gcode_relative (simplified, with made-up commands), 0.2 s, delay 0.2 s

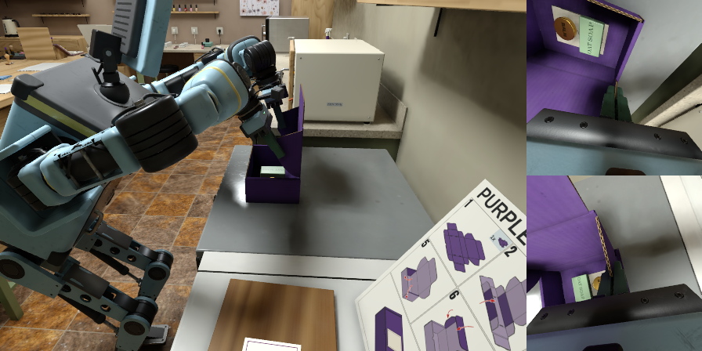R 573 -75 148, 56 -6 -83, -11 -99 0, 2. L 589 123 153, 32 0 -95, -1 100 0, 2. Base. Camera 531 -835 491, 0 88 -48, 100 0 0

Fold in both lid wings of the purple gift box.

T1 G91 G1 X-7.0 Y0.4 Z-8.2 A-0.3 B-7.2 C-0.2 S0.0
T2 G91 G1 X-9.7 Y0.4 Z-7.5 A-0.6 B-7.2 C-0.1 S0.5
